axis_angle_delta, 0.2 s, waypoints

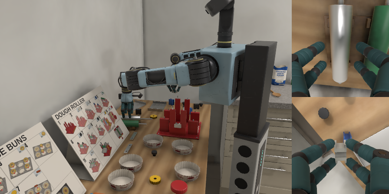R 489 -333 111, 0 0 -100, 21 98 0, 15, tips 19 -16 130, 19 16 131, -19 17 131, -19 -14 131. L 567 86 59, 0 0 -100, -48 88 0, 48, tips 19 32 131, 19 -32 131, -19 -32 131, -19 32 131. Base. Camera -318 1113 612, 56 -77 -32, -81 -58 -2

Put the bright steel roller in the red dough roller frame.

right position: 0.0 0.0 0.0; rotation: -0.91 0.42 -0.07 0.4; gripper: 0.1; thumb: 0.0 0.3 -0.1; index: 0.0 -0.5 -0.1; middle: 0.0 -0.6 -0.2; ring: 0.0 0.6 -0.2
left position: 0.0 0.0 -3.0; rotation: 0.05 0.42 0.90 0.7; gripper: 4.8; thumb: 0.0 0.0 0.1; index: 0.0 0.0 0.0; middle: 0.0 0.0 0.0; ring: 0.0 0.0 0.0
base: 0.0 0.0 0.0
